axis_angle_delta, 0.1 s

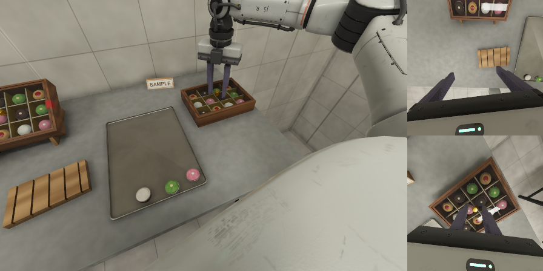R 539 -369 60, -1 0 -100, -81 -59 1, 40. L 484 290 202, 0 0 -100, 0 -100 0, 128. Head -33 49. Camera 135 -43 410, 55 -36 -76, -55 -84 0

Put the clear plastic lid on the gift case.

right position: 0.0 0.0 0.2; rotation: 0.21 0.96 0.17 0.1
left position: 0.0 0.0 0.0; rotation: -0.01 -0.02 -1.00 0.1
